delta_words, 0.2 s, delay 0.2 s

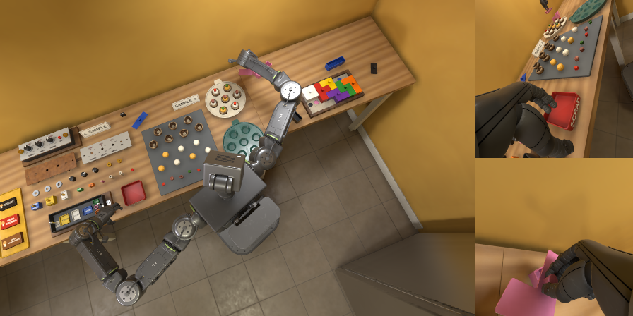R -1 1220 888, -1 100 -2, 29 3 96, 7, tips 12 28 105, 18 49 105, 3 48 105, -7 27 56, -16 28 53. L -625 1202 80, 0 100 0, -32 0 -95, 53, tips 13 -7 105, 18 -73 106, 3 -73 105, -7 -28 56, -16 -28 52. Base. Camera 2175, -5 96 28, 100 5 0

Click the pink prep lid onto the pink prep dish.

R right 72 down 40 away 45 cw 32 tipright 1 close 7t502509498i499493498m499499500r500500500l501500500 L right 0 tipaway 0 open 1t500500500m500500500r500501501l501500501 B500500500
